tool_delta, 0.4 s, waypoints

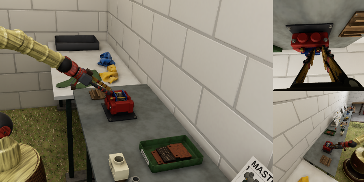R -120 637 1312, 76 60 26, -32 0 95, 26. Base. Camera 757, 3 43 90, 100 -7 0

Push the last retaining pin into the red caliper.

R498500484500501500500 B500500500
